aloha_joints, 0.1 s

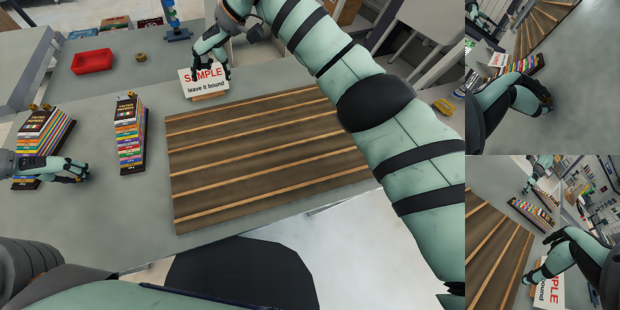R joints 98 11 -39 53 -124 103 107, 544 133 152, 0 0 -100, -16 99 0, 50, tips 13 -3 104, 12 82 105, 5 36 62. L joints 97 139 -118 120 -58 55 82, 276 464 14, 0 0 -100, -61 80 0, 11, tips 12 -27 104, 20 -49 105, 6 -52 105. Torso joints 177. Base. Head 9 49. Camera 176 14 425, 48 10 -87, 15 -99 -3
[1.687, 2.428, -2.059, 2.102, -1.008, 0.960, 1.440, 0.13, 0.012, -0.027, 0.104, 0.020, -0.049, 0.105, 0.006, -0.052, 0.105, 1.705, 0.189, -0.682, 0.933, -2.171, 1.791, 1.865, 0.62, 0.013, -0.003, 0.104, 0.012, 0.082, 0.105, 0.005, 0.036, 0.062, 0.177, 0.000, 0.000, 0.000, 0.151, 0.849]

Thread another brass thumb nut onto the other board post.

[1.687, 2.428, -2.059, 2.102, -1.008, 0.960, 1.440, 0.00, 0.013, -0.036, 0.101, 0.020, -0.046, 0.104, 0.005, -0.048, 0.103, 1.705, 0.189, -0.682, 0.933, -2.171, 1.791, 1.865, 0.62, 0.012, -0.003, 0.104, 0.012, 0.081, 0.105, 0.005, 0.037, 0.062, 0.177, 0.000, 0.000, 0.000, 0.151, 0.849]
